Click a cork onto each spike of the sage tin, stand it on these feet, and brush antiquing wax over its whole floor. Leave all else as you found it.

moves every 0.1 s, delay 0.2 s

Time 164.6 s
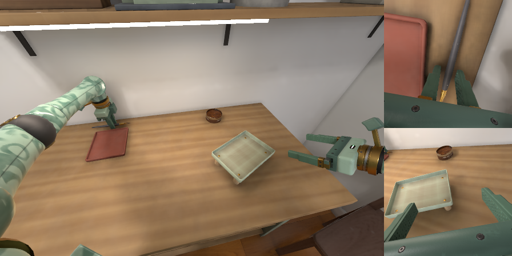C543 R585588326447547570581502559110e630522229 L399622385499600507484493598025e402561309 E519543

L501495499
L501488498
L501479496502500500500
L502470492505500501500
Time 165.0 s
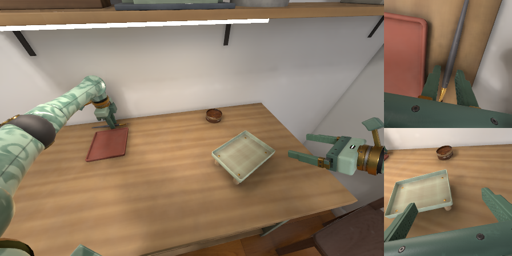C543 R585588326447547570581502559110e630522229 L399620384498600507484493598025e401560308 E519543

L503466487510500503500
L504467482516500505500
L505470477520500506540
L507472473523500506540
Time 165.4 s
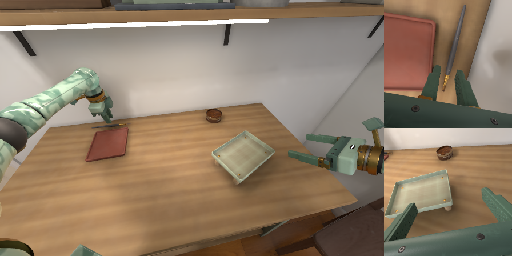C543 R585588326447547570580503559110e630522229 L400609381494598518484481597025e391558302 E519543

L508475473523500506540
L508480476521501505540
L507486481516501504540
L505491487510501503513
